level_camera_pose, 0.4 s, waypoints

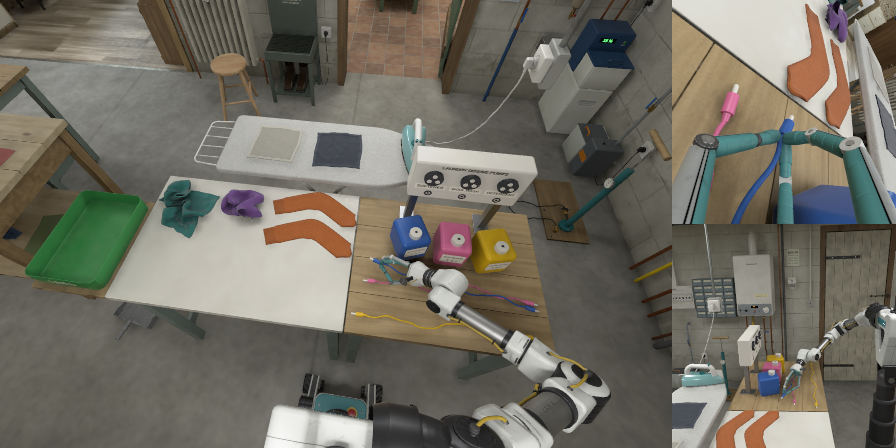R 171 1092 511, -61 59 53, 35 -40 85, 3, tips 0 -11 199, 4 2 198, -6 5 200. Base. Camera 1147, 0 85 53, 100 0 0
R543773378439559553535460585003t500500500i500500500m500500500 B500500500

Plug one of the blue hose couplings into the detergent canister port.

R539774377435559547527460587000t500504499i499500500m505495497
